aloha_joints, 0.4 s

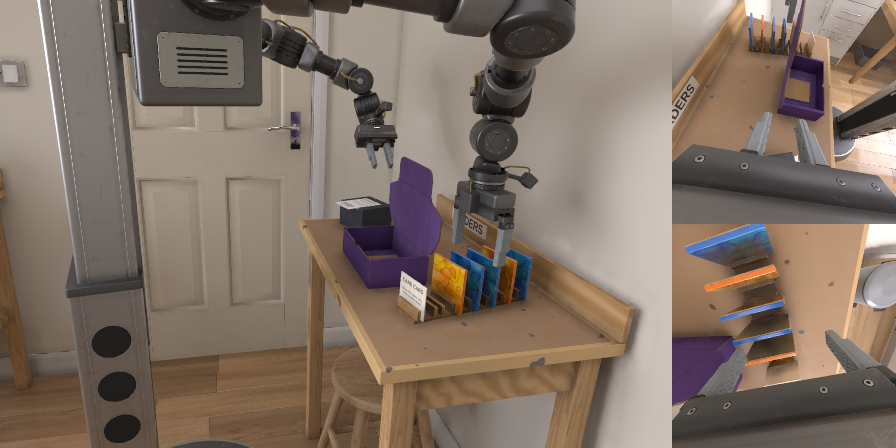R joints 86 26 -118 88 -60 -2 -29, 534 -229 937, 0 1 -100, 2 -100 -1, 110. L joints 77 40 -101 66 -50 46 -155, 574 238 1010, -13 -75 -65, -99 17 0, 35. Torso joints 893. Base. Camera -64 -917 1260, 38 87 -31, 92 -39 4
[1.350, 0.691, -1.767, 1.144, -0.866, 0.797, -2.708, 0.31, 1.497, 0.448, -2.051, 1.532, -1.053, -0.043, -0.502, 1.00, 0.893, 0.000, 0.000, 0.000]

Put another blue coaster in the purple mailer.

[1.350, 0.689, -1.767, 1.143, -0.866, 0.797, -2.707, 0.31, 1.478, 0.355, -2.040, 1.451, -1.060, -0.029, -0.506, 1.00, 0.893, 0.000, 0.000, 0.000]
